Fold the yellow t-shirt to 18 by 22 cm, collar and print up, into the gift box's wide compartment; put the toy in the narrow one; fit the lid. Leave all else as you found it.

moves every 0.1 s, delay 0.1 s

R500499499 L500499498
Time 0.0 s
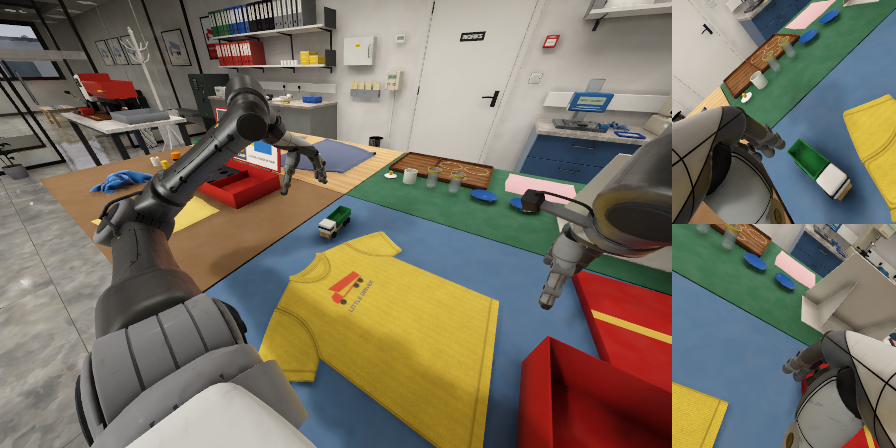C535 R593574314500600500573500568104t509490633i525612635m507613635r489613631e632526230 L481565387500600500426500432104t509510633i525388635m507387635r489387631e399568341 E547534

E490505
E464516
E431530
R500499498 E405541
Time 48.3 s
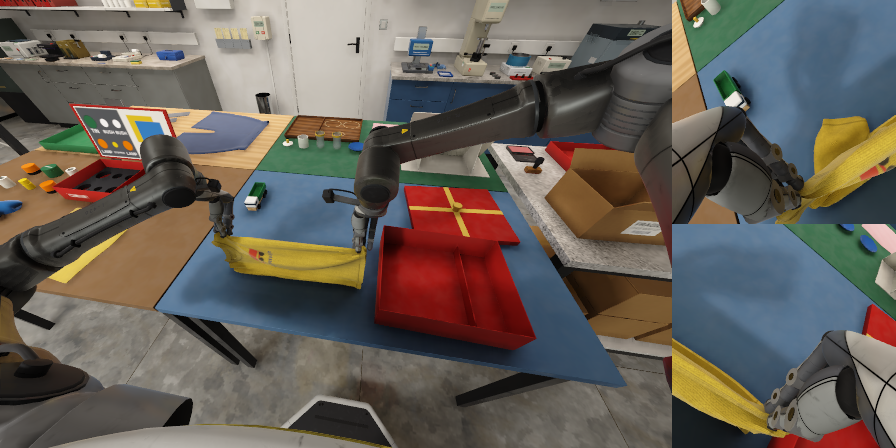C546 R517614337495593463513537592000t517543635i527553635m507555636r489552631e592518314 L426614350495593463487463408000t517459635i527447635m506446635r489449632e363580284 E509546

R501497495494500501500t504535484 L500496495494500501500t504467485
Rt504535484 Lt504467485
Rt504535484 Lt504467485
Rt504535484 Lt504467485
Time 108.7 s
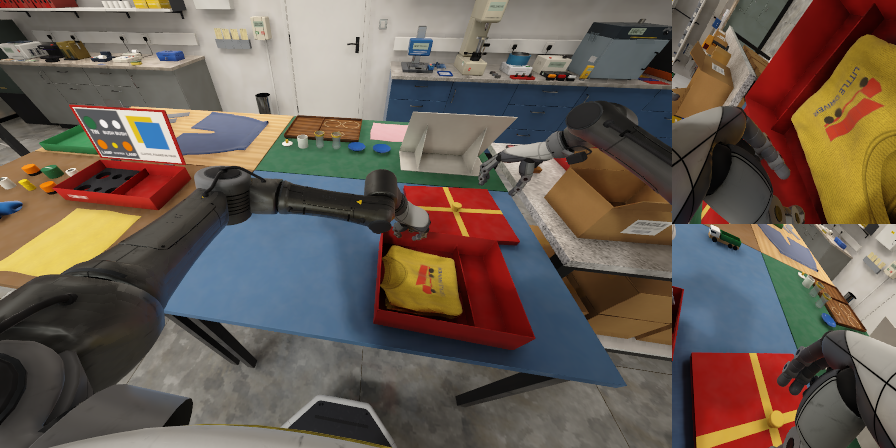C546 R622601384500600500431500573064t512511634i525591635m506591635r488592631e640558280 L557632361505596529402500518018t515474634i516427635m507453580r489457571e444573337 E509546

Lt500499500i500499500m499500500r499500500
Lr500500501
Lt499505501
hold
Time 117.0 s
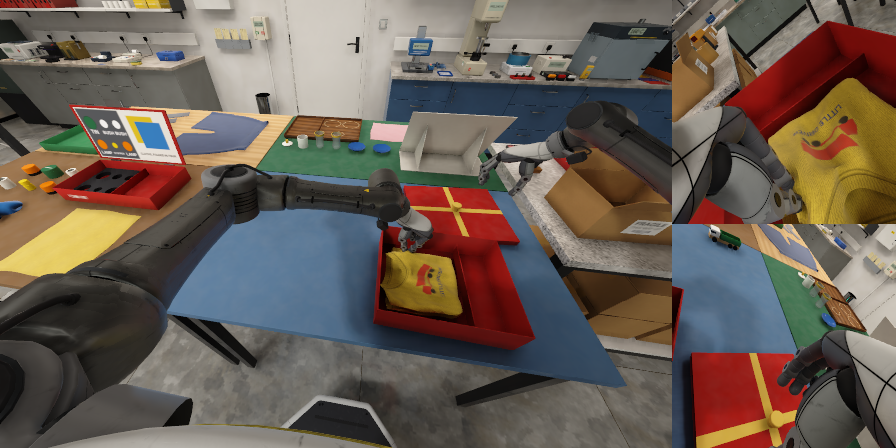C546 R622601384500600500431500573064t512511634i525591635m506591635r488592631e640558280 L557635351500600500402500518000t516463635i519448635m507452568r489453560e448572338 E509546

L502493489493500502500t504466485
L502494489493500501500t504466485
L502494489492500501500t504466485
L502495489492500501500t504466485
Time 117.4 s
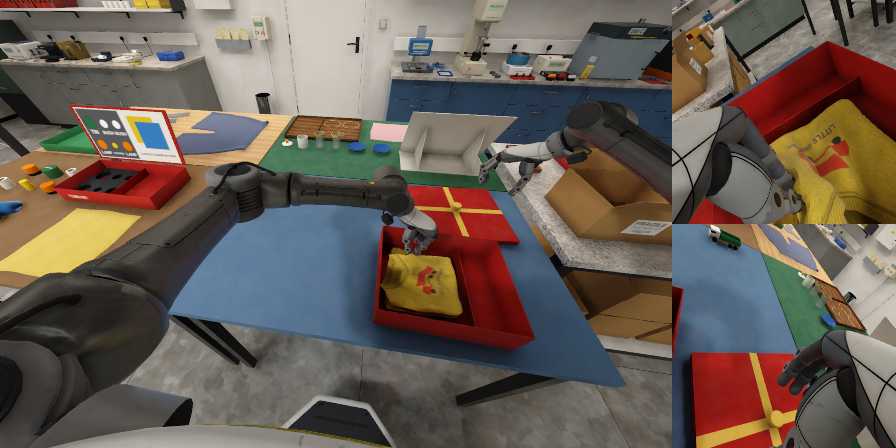C546 R622601384500600500431500573064t512511634i525591635m506591635r488592631e640558280 L559632346498599489402500518000t516463635i519448635m507452568r489453560e450571338 E509546

L503496489493500501500t504466485
L502497490494500501500t504466485e510499500
L501498493496500501500t504466485
L500498496498500501500t504466485
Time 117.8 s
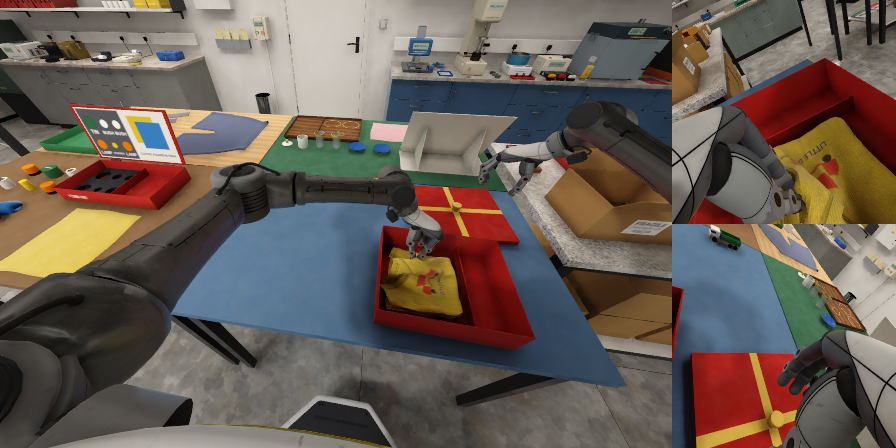C546 R622601384500600500431500573064t512511634i525591635m506591635r488592631e640558280 L560631341496597478402500518000t516463635i519448635m507452568r489453560e453571337 E509546

L499498498499500500500t504466485
L499499499t504466485
Lt504466485
Lt504466485
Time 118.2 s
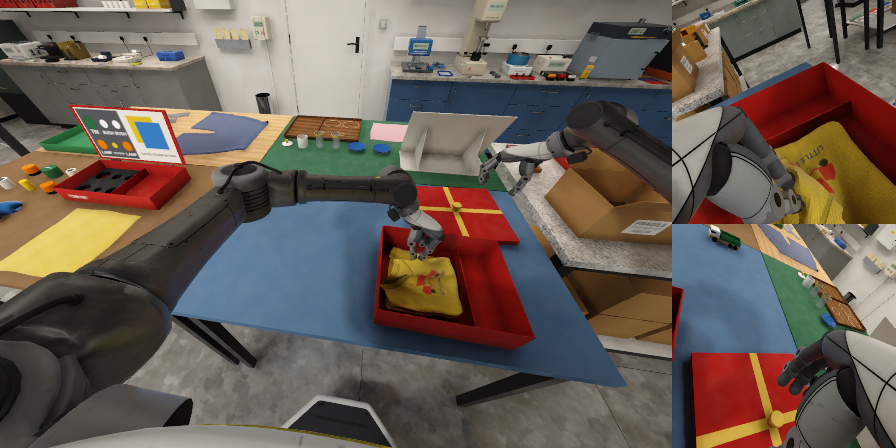C546 R622601384500600500431500573064t512511634i525591635m506591635r488592631e640558280 L560630340496597476402500518000t516463635i519448635m507452568r489453560e454571337 E509546

Lt504466485
Lt504466485
Lt504466485
Lt504466485
Lt504466485
L498499497t504466485
L497500495t504466485
L496502492t504466485
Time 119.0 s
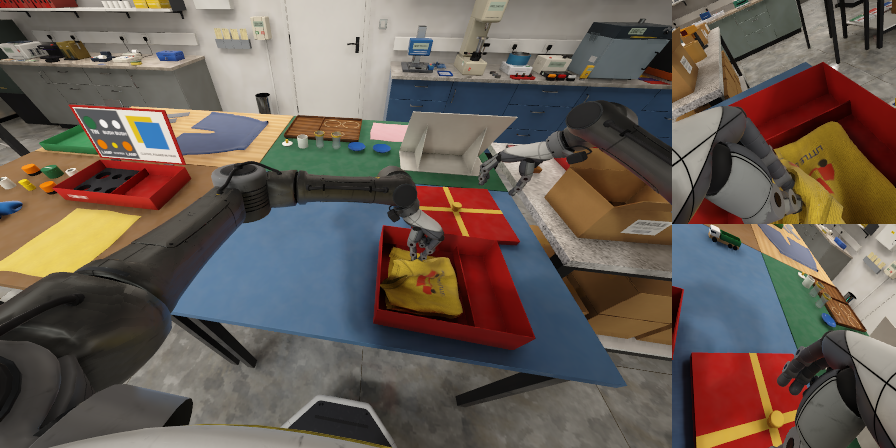C546 R622601384500600500431500573064t512511634i525591635m506591635r488592631e640558280 L560631340496597476402500518000t516463635i519448635m507452568r489453560e453571337 E509546

L496503490t504466485
L496504489t504466485
L495506491t504466485
L496507494t504466485
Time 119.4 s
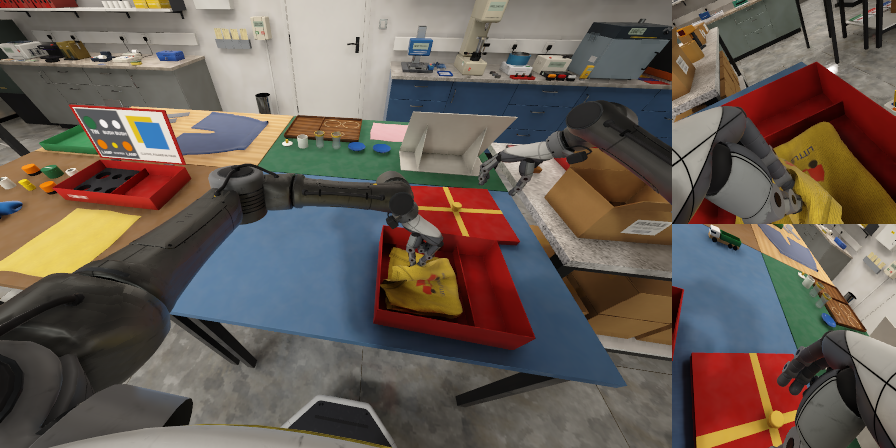C546 R622601384500600500431500573064t512511634i525591635m506591635r488592631e640558280 L559633336496597476402500518000t516463635i519448635m507452568r489453560e452572337 E509546

L497508498t504466485
L496509501t504466485
L494510503t504466485
L493511505t504466485
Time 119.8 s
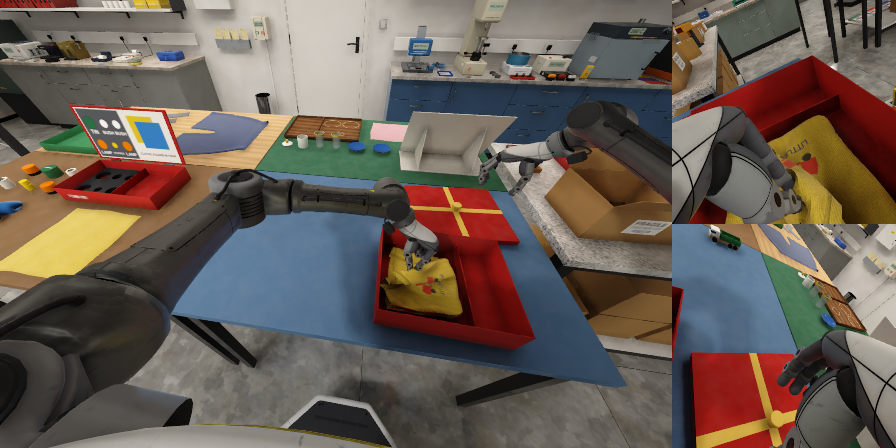C546 R622601384500600500431500573064t512511634i525591635m506591635r488592631e640558281 L558637336496597476402500518000t516463635i519448635m507452568r489453560e450575337 E509546

L493511506t504466485
L493510506t504466485
L494509506t504466485
L495509506t504466485
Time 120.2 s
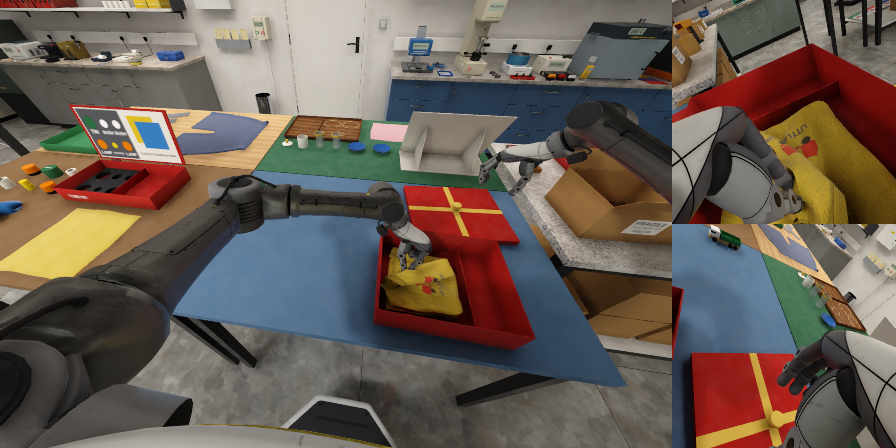C546 R622601384500600500431500573064t512511634i525591635m506591635r488592631e640558280 L555642339496597476402500518000t516463635i519448635m507452568r489453560e449578336 E509546

L496509507t504466485
L496508508t504466485
L497506507t504466485
L498505506t504466485
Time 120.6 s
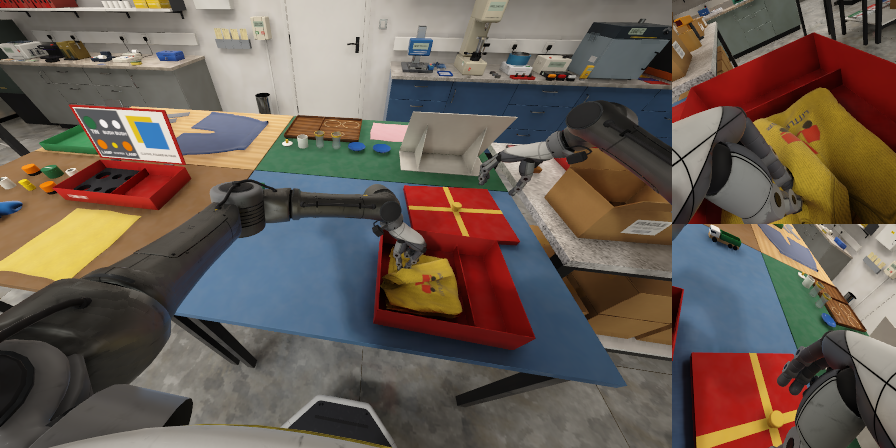C546 R622601384500600500431500573064t512511634i525591635m506591635r488592631e640558280 L554646342496597476402500518000t516463635i519448635m507452568r489453560e449580335 E509546

L498503505t504466485
L498502503t504466485
Lt504466485
Lt504466485
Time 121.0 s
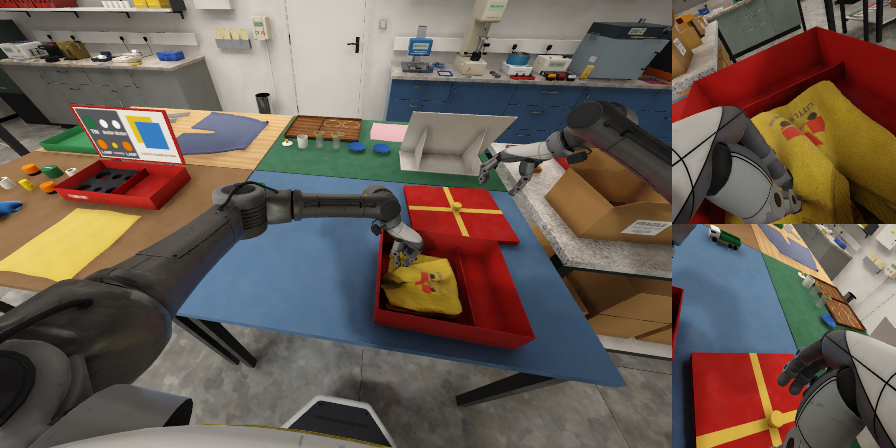C546 R622601384500600500431500573064t512511634i525591635m506591635r488592631e640558280 L553648345496597476402500518000t516463635i519448635m507452568r489453560e450581335 E509546

Lt504466485
Lt504466485
Lt504466485
Lt504468486i506527485
Lt502480492i502513493m500501504r500502504
Lt500498498i499492500m500500507r500501507
Lt499508499i498480502m500501511r500503509
Lt498510500i497481501r500501506
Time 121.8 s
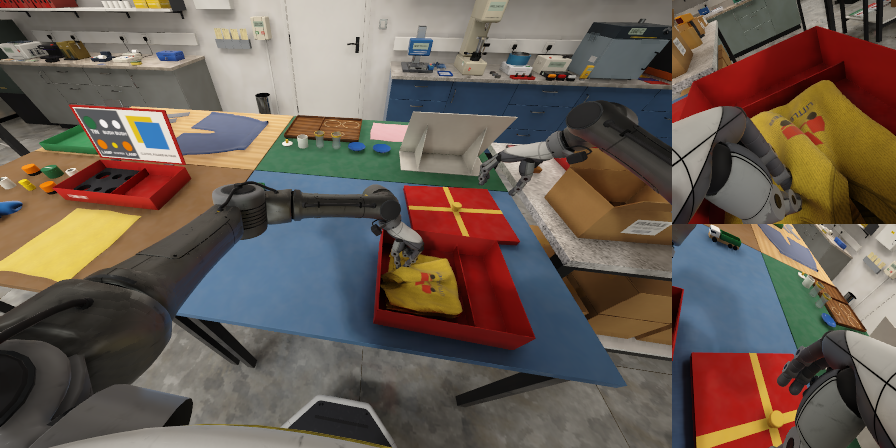C546 R622601384500600500431500573064t512511634i525591635m506591635r488592631e640558280 L553648345496597476402500518000t517461634i518443635m507452573r489455565e450581335 E509546

Li498486500m500501504r500501504
Lt499503500i499496499m500500501
hold
Li500501500
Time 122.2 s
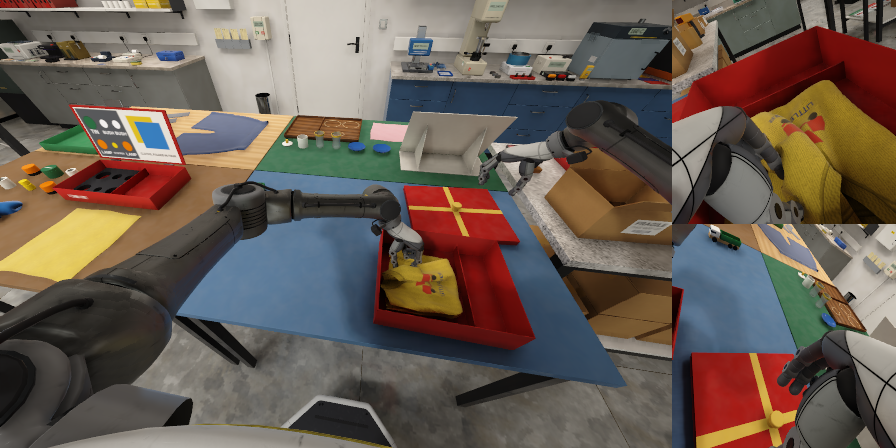C546 R622601384500600500431500573064t512511634i525591635m506591635r488592631e640558280 L553648345496597476402500518014t515471634i516428635m507453580r489456571e450581335 E509546

hold
L498498499t500497500
Lt501493499i501505499m500500498r500500498
L498498500500501500500t500492498i501507498m500500496r500500497
Lt500494499i501505499r500500497
L499498500t500499500i500501500m500500497r500500497
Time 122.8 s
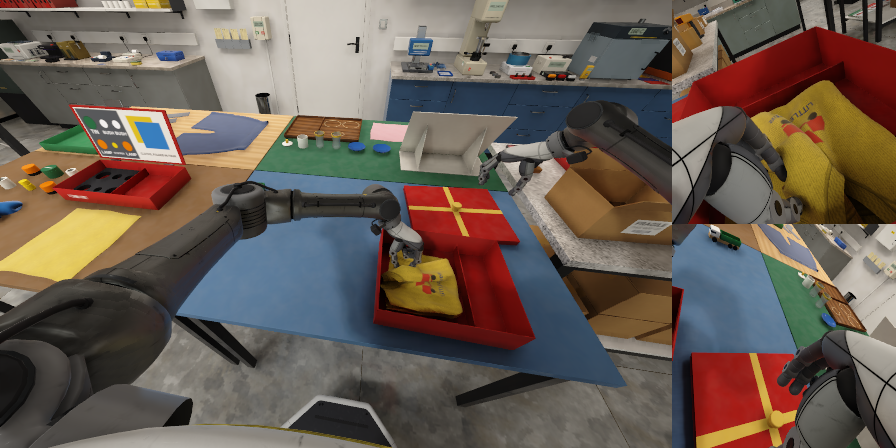C546 R622601384500600500431500573064t512511634i525591635m506591635r488592631e640558280 L553647345495597476402500519006t516465633i517432634m507453578r489456569e450581335 E509546

L499497502t499502501i499498501m500500497r500500497
L499496504r500499497
L500494505m500500499r500500499
L500492506501500500500t499506501i500496501m500500503r500501506
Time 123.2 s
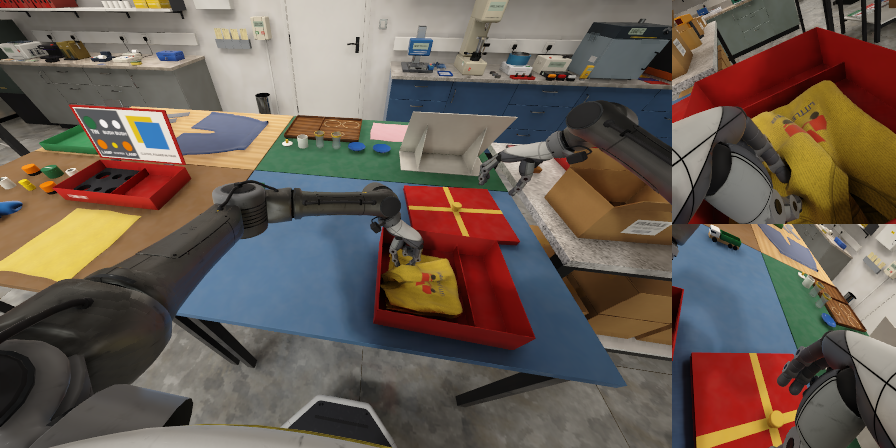C546 R622601384500600500431500573064t512511634i525591635m506591635r488592631e640558280 L553647346495597476402500519006t516465633i517433634m507453574r489456565e451581335 E509546

L500491507503500499500r500501506e503492502
L500490507507500499500r500500505
L500488507510500498500m499500502
L500486507512500497500m499500502
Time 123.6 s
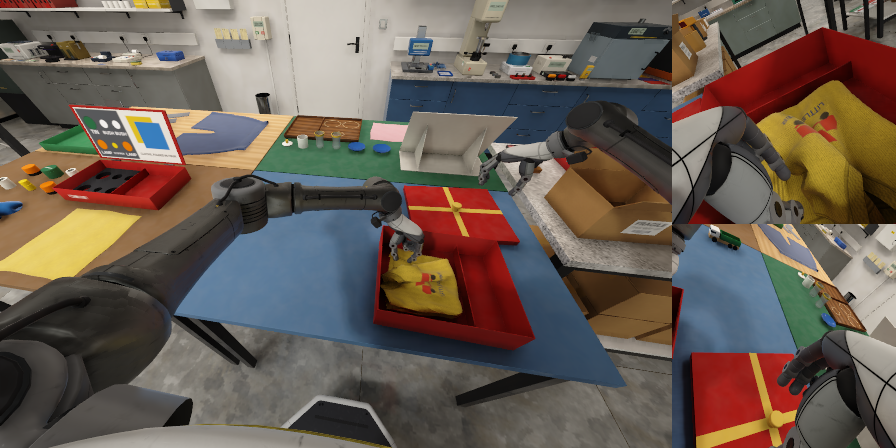C546 R622601384500600500431500573064t512511634i525591635m506591635r488592631e640558280 L554644350496598481402500519013t515470634i517429635m507453576r489456571e451577336 E509546

L501484507513500497500m500500502
L502483507513500498500m500500503
L502482508513500498500
L502483507511500497500
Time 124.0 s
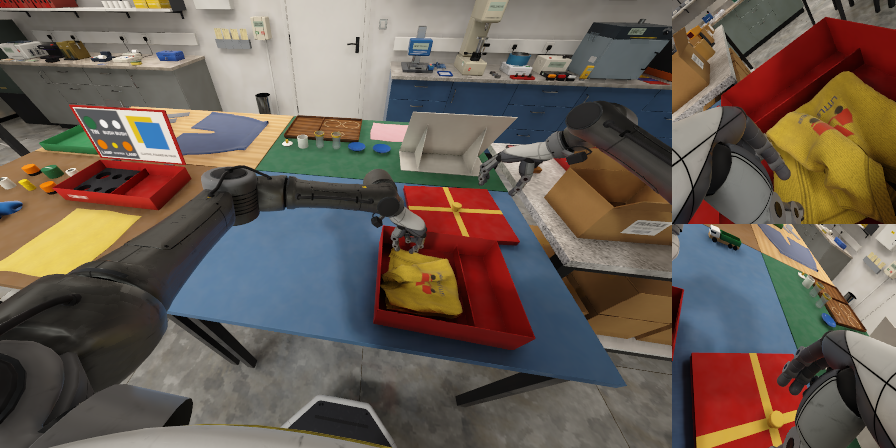C546 R622601384500600500431500573064t512511634i525591635m506591635r488592631e640558280 L555637354499600500402500519014t515471634i517428635m507453579r489456571e447572337 E509546

L500491504506500498500
hold
hold
L499499498
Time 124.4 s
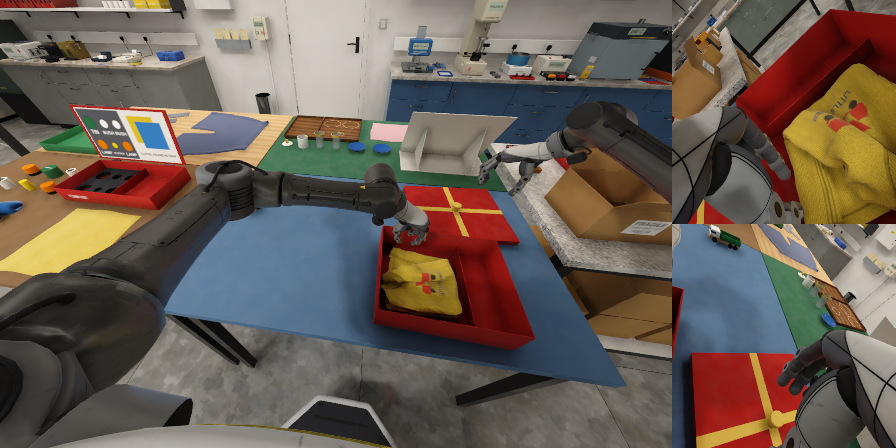C546 R622601384500600500431500573064t512511634i525591635m506591635r488592631e640558280 L556633357502599510402500519014t515471634i517428635m507453580r489456571e446570338 E509546

hold
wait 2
L498503500t500498500i499501500
L497507500t501495500i500504500
L496510500t500493499i500506499m500500499r500500499
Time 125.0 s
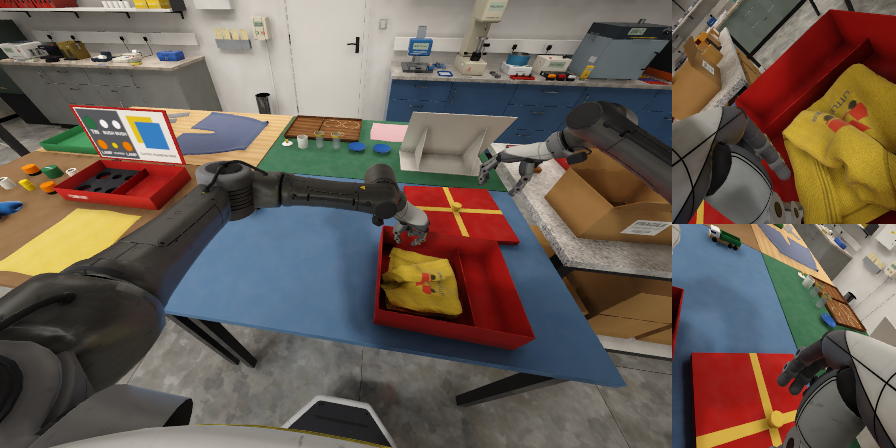C546 R622601384500600500431500573064t512511634i525591635m506591635r488592631e640558280 L555634357502599510402500519013t515470634i517428636m507453580r489456571e446571338 E509546

L496513500t500499500i500501500m500499500r500501500
L497515500t500498499i500502499
L497515500500499500500t500493498i501507498m500500498r500500498
L497515500t500499500i500501500m500501500r500499500e503506498
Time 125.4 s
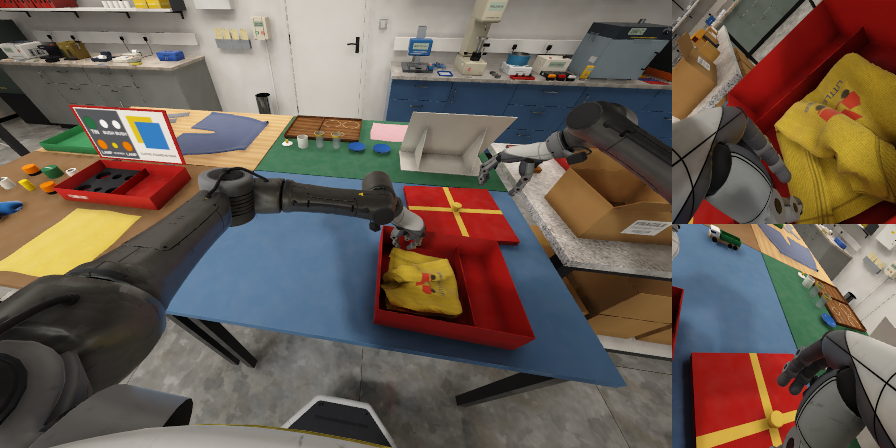C546 R622601384500600500431500573064t512511634i525591635m506591635r488592631e640558280 L554640358502600510402500519008t516466634i517432635m507453580r489457571e446574337 E509546

L498515499t500496499i500503499m500500499r500499499
L498515499t500494498i501506498m500500497r500500497
L498514499t499504501i499497501m500500501r500500501
L499511499t499506502i499495502m500500502
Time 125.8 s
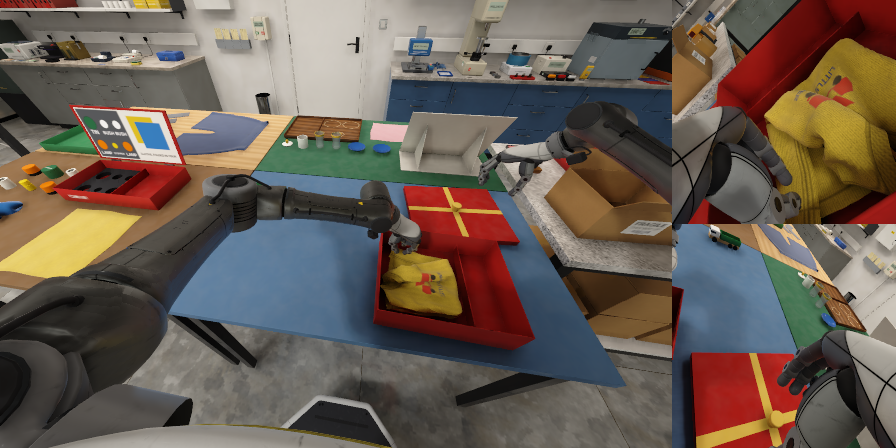C546 R622601384500600500431500573064t512511634i525591635m506591635r488592631e640558280 L554647358502600510402500518000t517460633i517438633m507453578r489456569e446578336 E509546

L499508499
L499504499r500500501
hold
hold
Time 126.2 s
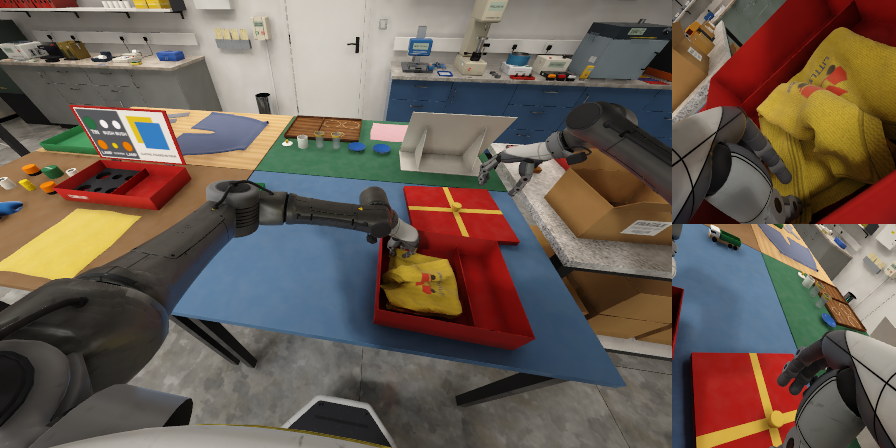C546 R622601384500600500431500573064t512511634i525591635m506591635r488592631e640558280 L554651358502600510402500518006t516466634i517433635m507453580r489456571e447580335 E509546

hold
Li500499500
L499500499
hold
L499500499
L499501499
Lt500501500i499498501
hold
L498500499
hold
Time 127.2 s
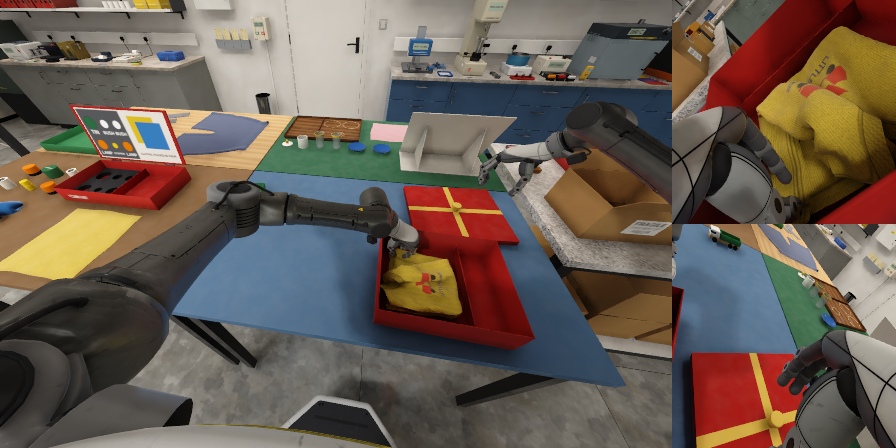C546 R622601384500600500431500573064t512511634i525591635m506591635r488592631e640558281 L554651358502600510402500518006t516466634i517434636m507453580r489456571e447580335 E509546

hold
Lt500502500
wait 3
Lt500498500i500504500
Lt501496500i501506500
Li501506500
Lt501496500i501507499
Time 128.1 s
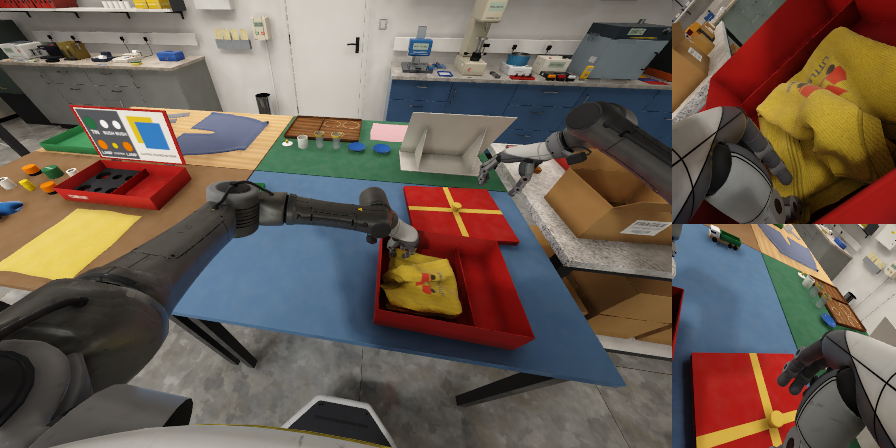C546 R622601384500600500431500573064t512511634i525591635m506591635r488592631e640558281 L554651358502600510402500518005t516465634i517435636m507453580r489456571e447580335 E509546

Lt501496500i501507499
Li501507499
Lt501496500
Lt501496500i501506499
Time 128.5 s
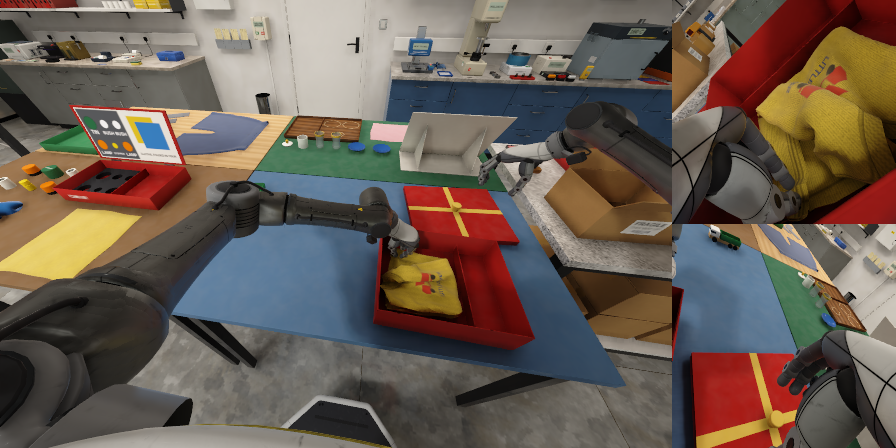C546 R622601384500600500431500573064t512511634i525591635m506591635r488592631e640558281 L554651358502600510402500518000t517461634i518441636m507453580r489456571e447580335 E509546

Lt501496500
L499500499t501495500i501505499
Lt501495500i501505499
Lt501493500
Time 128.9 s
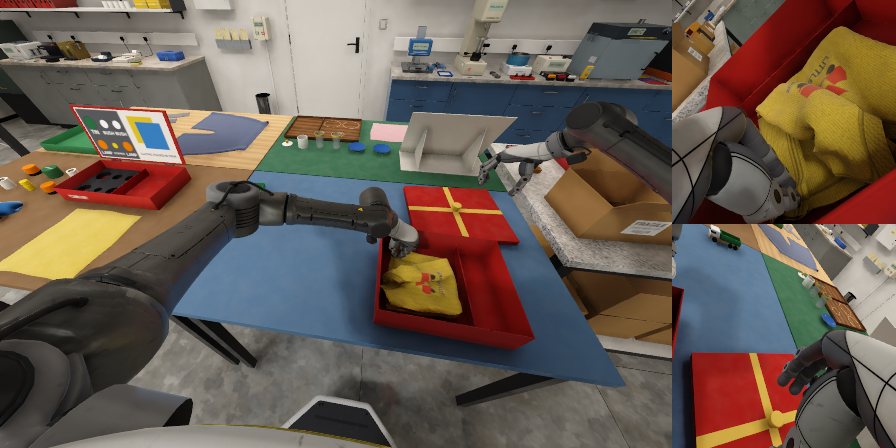C546 R622601384500600500431500573064t512511634i525591635m506591635r488592631e640558281 L554651358502600510402500518000t517459635i518444636m507453580r489456571e447580335 E509546

Lt501492499
Lt502489497i501507498
Lt503477492i503519492m500500497r500500497
Lt504467486i505529485
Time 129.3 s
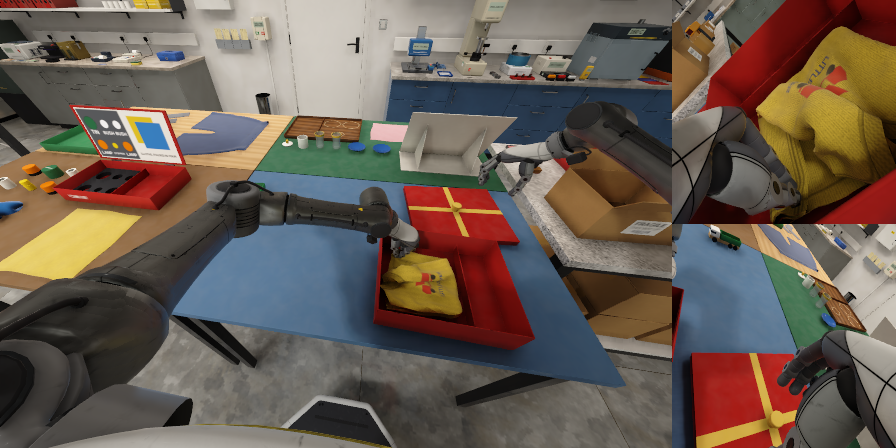C546 R622601384500600500431500573064t512511634i525591635m506591635r488592631e640558281 L554651358502600510402500518000t517457636i519446635m507453580r489456571e447580335 E509546

Lt504465484i506531483m500500496r500500497
Lt505465483m500500497r500500497
Lt505465483m500500497r500500497
Lt505465483m500500497r500500497
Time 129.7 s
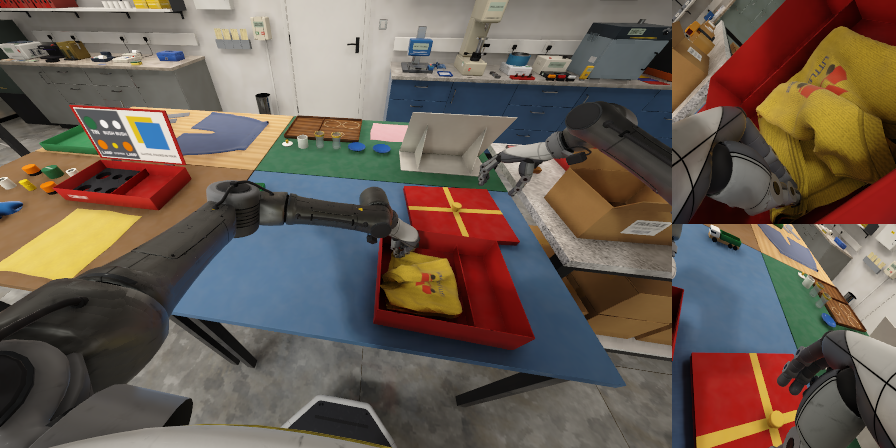C546 R622601384500600500431500573064t512511634i525591635m506591635r488592631e640558281 L554651358502600510402500518000t517457636i519448635m507453575r489456567e447580335 E509546

Lt504465484m500500497r500500497
Lt504465484m500500497r500499497
Lt504465484m500500497r500499497
Lt504465484m500500497
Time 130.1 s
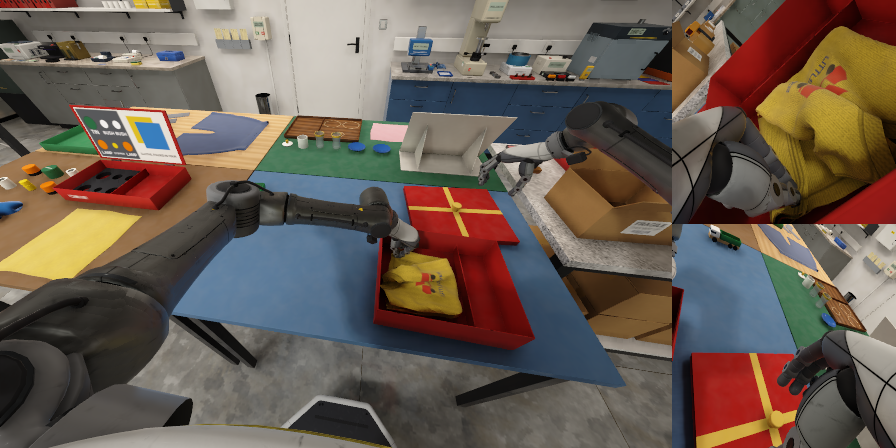C546 R622601384500600500431500573064t512511634i525591635m506591635r488592631e640558281 L554651358502600510402500518000t517457636i519448635m507453572r489456563e447580335 E509546

Lt504465484m500499497r500499498
Lt504465484
Lt504465484r499499499
Lt504465484r499499499
Lt504465484
L499499498t504465484
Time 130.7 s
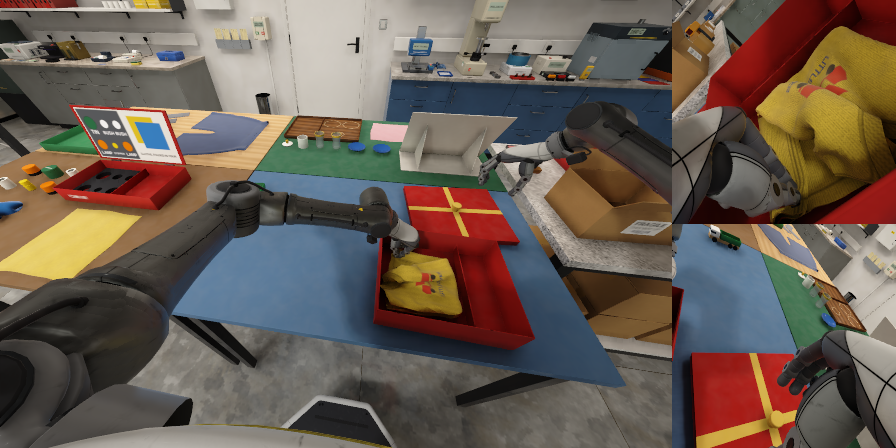C546 R622601384500600500431500573064t512511634i525591635m506591635r488592631e640558281 L554651358502600510402500518000t517457636i519448635m507452568r488454560e447580335 E509546

L499497498t504465484
L499494498t504465484
L498492497t504465484
L498491496t504465484
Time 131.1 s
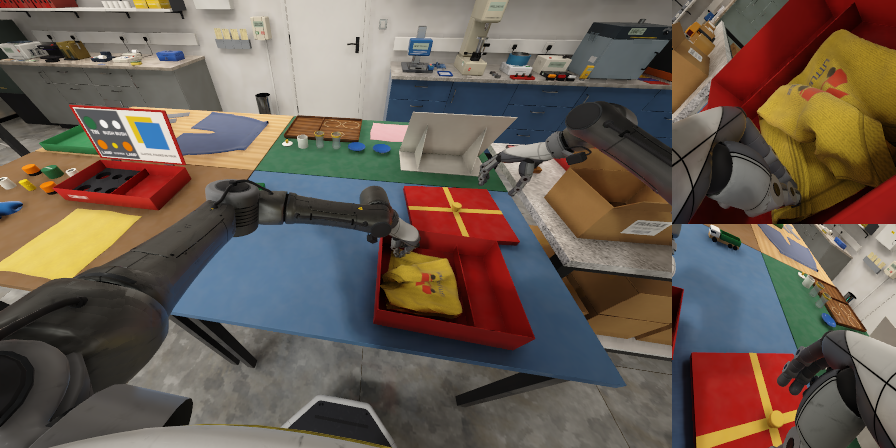C546 R622601384500600500431500573064t512511634i525591635m506591635r488592631e640558280 L554650357502600510402500518000t517457636i519448635m507452568r488454560e446580335 E509546

L498491495t504465484
L499492494t504465484
L498494494t504465484
L498496495t501496499i500497501r500500501
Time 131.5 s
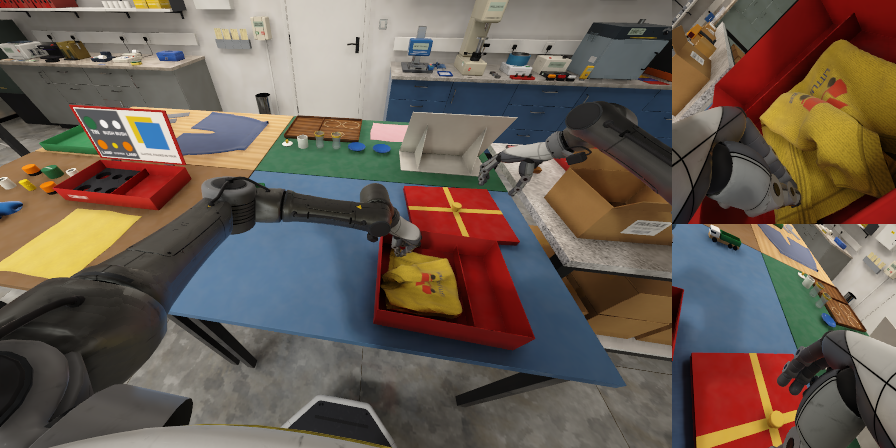C546 R622601384500600500431500573064t512511634i525591635m506591635r488592631e640558280 L554647356502600510402500518000t517457636i519448635m507452568r488454560e445578336 E509546

Lt501497499m500501505r501502505
Lm500501507r501502507
Lt501491497i501507498
Lt501491497m500499500r500499500
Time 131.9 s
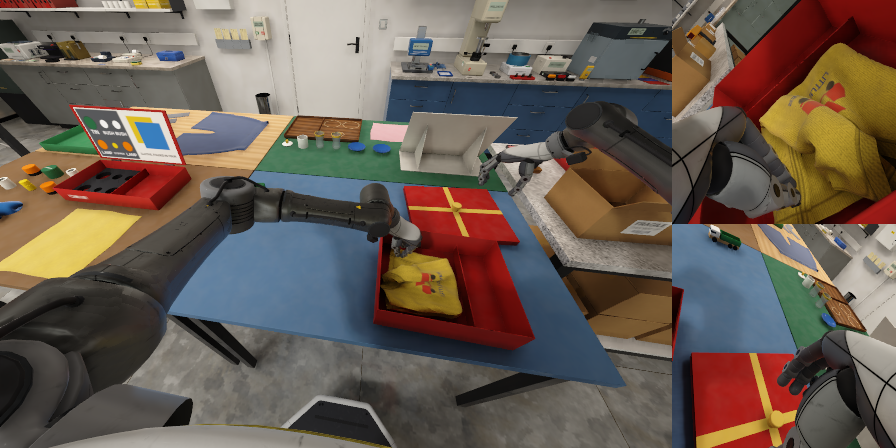C546 R622601384500600500431500573064t512511634i525591635m506591635r488592631e640558280 L553646355502600510402500518000t517456635i518444636m507453574r489456566e444578336 E509546

Lt501495499i500504499m500500499r500500499
Li500503499m500500501r500501501
Lt501496498i500502499m500501503r500501503
Lt501497499i500501500m500500504r500501503
Lt501497499i500499500m500500504r500500503
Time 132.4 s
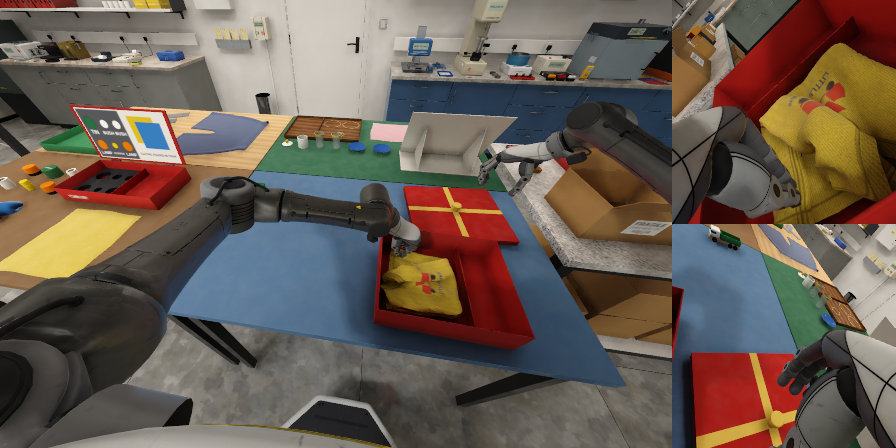C546 R622601384500600500431500573064t512511634i525591635m506591635r488592631e640558280 L553646355502600510402500518000t517458635i518445635m507453576r489456568e444578336 E509546

Lt501497499
Lm500500502r500500502
hold
Lm500500501
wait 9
Lt501497499
hold
Li500497501
hold
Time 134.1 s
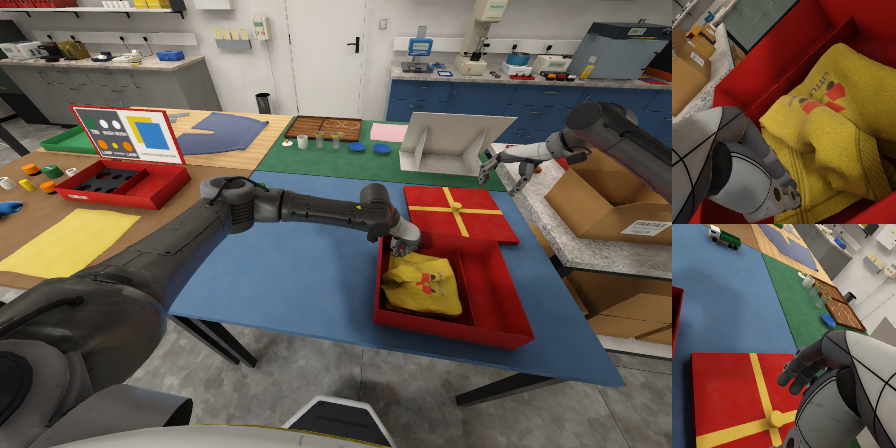C546 R622601384500600500431500573064t512511634i525591635m506591635r488592631e640558280 L553646355502600510402500518000t517459635i519446635m507453580r489456571e444578336 E509546

Lt501495499i500499500
Lt502488496i501509496m500500498r500500499
Lt502489497i501508497
L501499500t500499498i499494501m500500499
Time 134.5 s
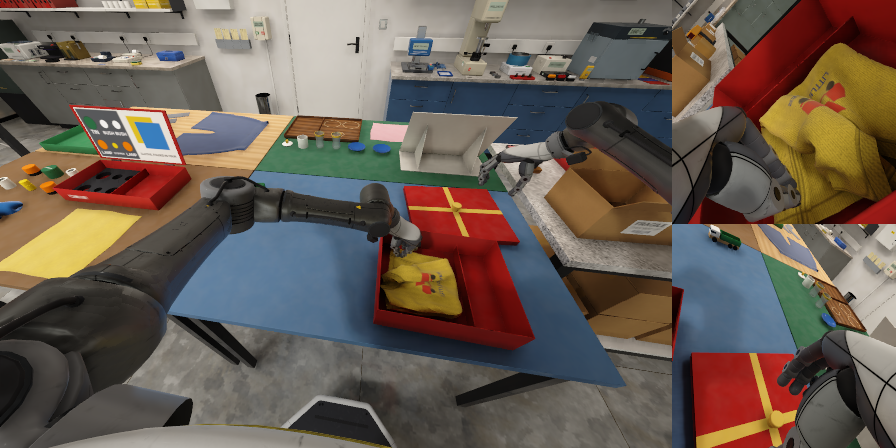C546 R622601384500600500431500573064t512511634i525591635m506591635r488592631e640558280 L553646355502600510402500518000t517457635i519446635m507453580r489456571e444578336 E509546

L502500502t498510499i498484501m500500501r500500501
L502500502t498516499i498480501m500500502
L502500502t498514500i498482500
L502501502t499507500i499492499
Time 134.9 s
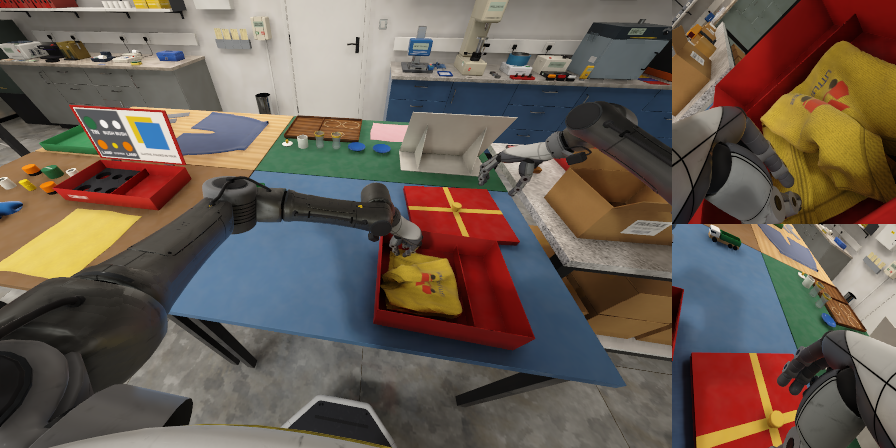C546 R622601384500600500431500573064t512511634i525591635m506591635r488592631e640558280 L554646356502600510402500518006t516466634i517434636m507453579r489456571e446578336 E509546

L501503501t500501500
L500504500
L499504500t500499500
L499505500
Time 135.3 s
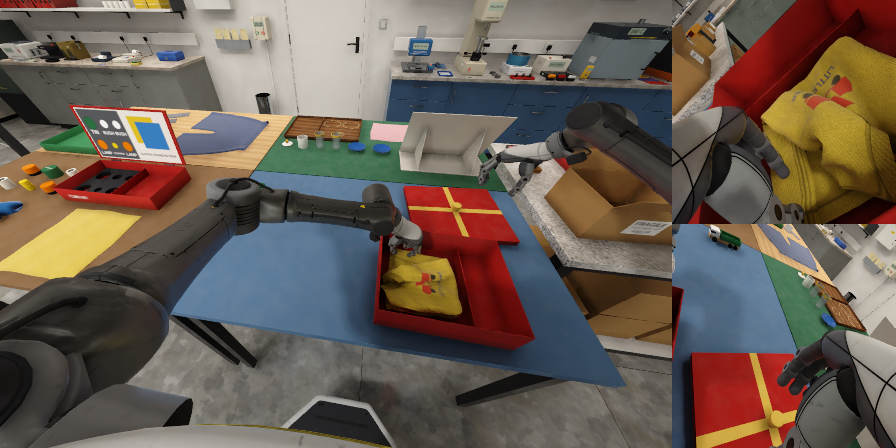C546 R622601384500600500431500573064t512511634i525591635m506591635r488592631e640558280 L555648357502600510402500518016t515472634i516426635m507453580r489456571e447579336 E509546

L499506500
L499504499
L499502499t500498500i500501500
Lt501494499i501506499m500500498r500500498
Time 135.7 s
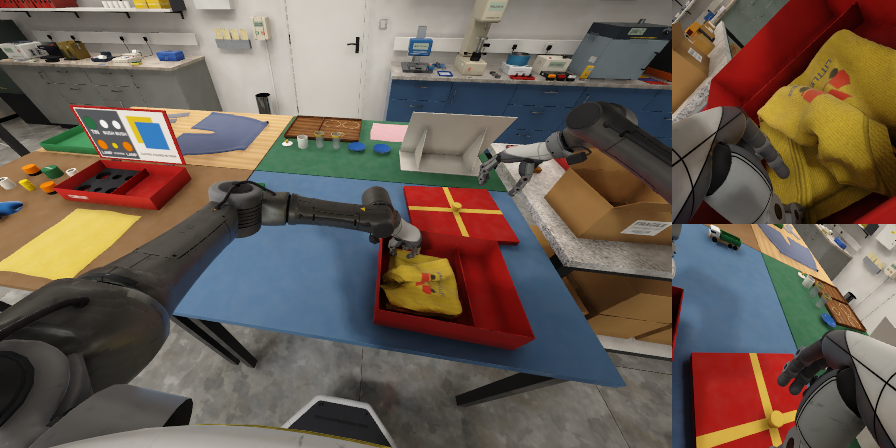C546 R622601384500600500431500573064t512511634i525591635m506591635r488592631e640558280 L555651357502600510402500518016t515472634i516426635m507453580r489456571e448580335 E509546

Lt502490498i501510498m500500496r500500497
Li501508498r500500497
Lt500497499i500503499m500500497r500500497
Lt499501501m500500497r500500497
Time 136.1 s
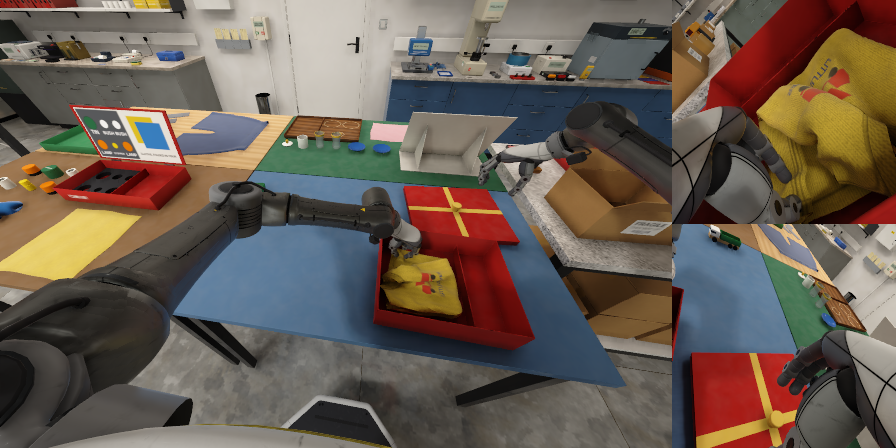C546 R622601384500600500431500573064t512511634i525591635m506591635r488592631e640558280 L555651357502600510402500518002t517462632i517435633m507453576r489456568e448580335 E509546

Lt499504501i499497501m500500497r500500497
L499500499i499497501r500499498
L499501499m499500500r500499500
L499502499t500502501i500498501m500500502r500500502
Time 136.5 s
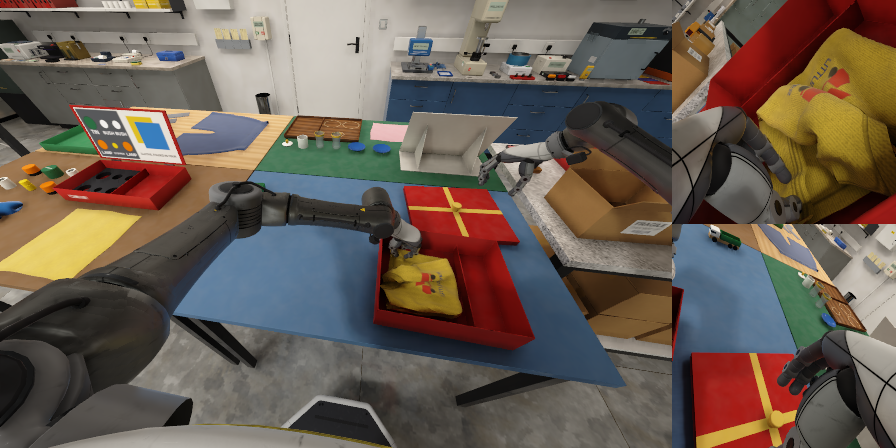C546 R622601384500600500431500573064t512511634i525591635m506591635r488592631e640558280 L555651357502600510402500518006t516465633i517433634m507453573r489456565e448581335 E509546

L499502499m500500503r500500503
L498502499m500500503r500501503
hold
Lm500500502r500500502
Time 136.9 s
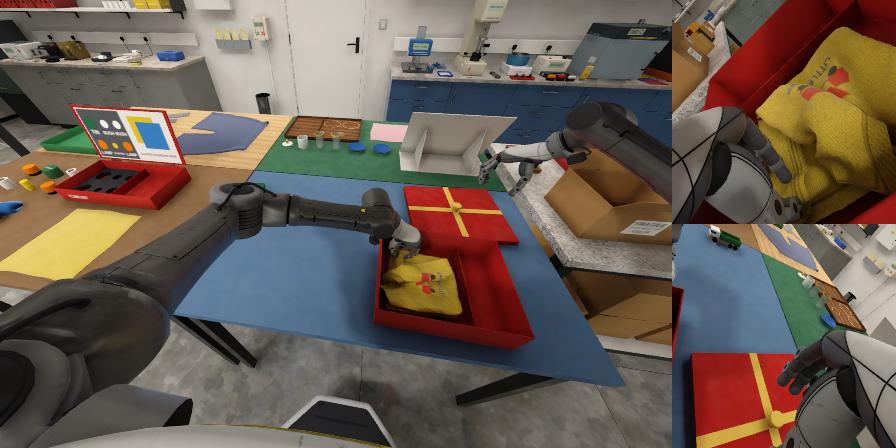C546 R622601384500600500431500573064t512511634i525591635m506591635r488592631e640559281 L555652358502600510402500518006t516466634i517433634m507453576r489456568e448581335 E509546

Li499498501
hold
Lm500500501
L499502499
Lt500501500
Lt500497500i500502500
L499502499t501488497i502511497m500500499r500500499
L500501499t502478492i504520492m500500497r500500497
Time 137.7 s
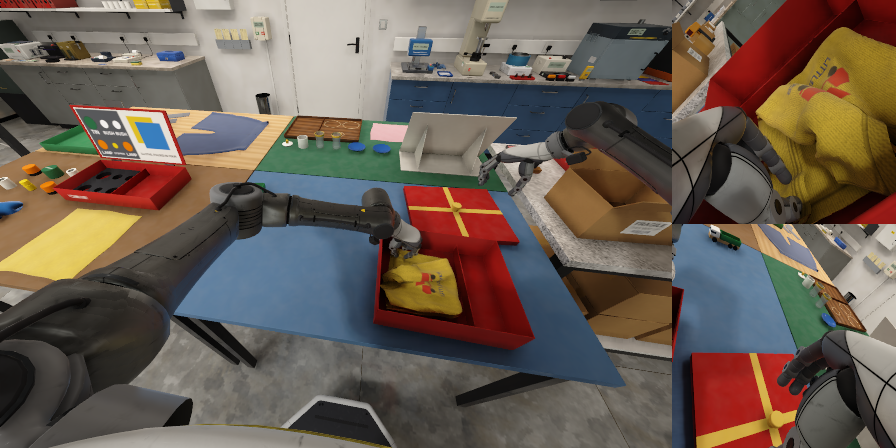C546 R622601384500600500431500573064t512511634i525591635m506591635r488592631e640559281 L556651358502600510402500518005t516465634i517435635m507453578r489456569e448581335 E509546

L501501498t503473489i505525489
L501501498t502478491m500500497r500500497
L501500498t502479491m500500497r500500497
L501501498t502478491i504520491m500500497
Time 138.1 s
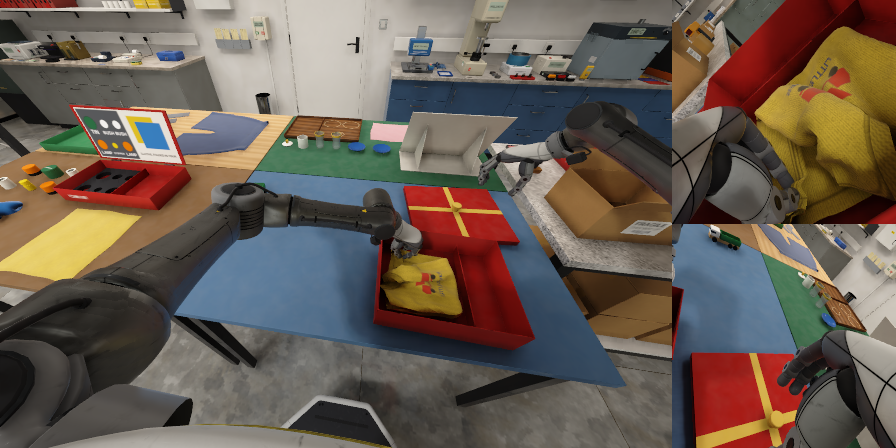C546 R622601384500600500431500573064t512511634i525591635m506591635r488592631e640558281 L557652357502600510402500518000t517457632i518442633m507453574r489456565e449581335 E509546

L502501499t502477490m500500497r500499497
Lt502477490i504521490m500500497r500499497
L500501499t502476490m500500497
Lt502476490i504522490m500500497r500499498
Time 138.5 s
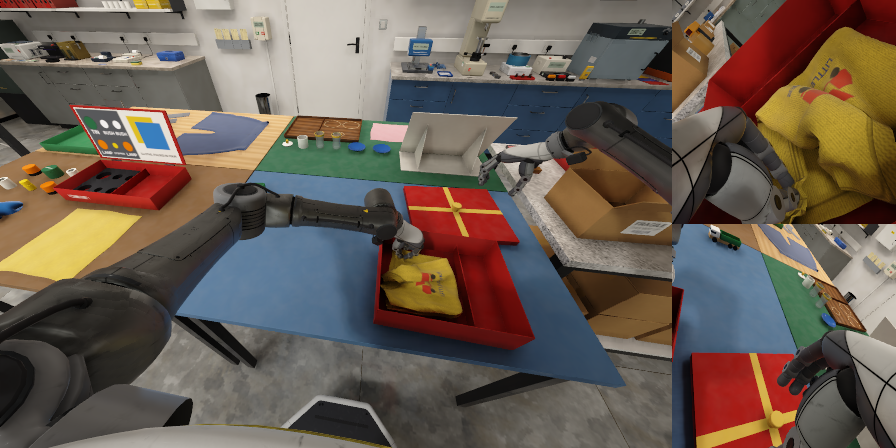C546 R622601384500600500431500573064t512511634i525591635m506591635r488592631e640559281 L557652357502600510402500518000t517458632i518442633m507453571r489455562e450581335 E509546

Lt502476490m500499498
Lt502476489m500499498r499499499
Lt502475489i504523489
Lt502474489
Lt502474489
Lt503474488
Lt503474488i505524488
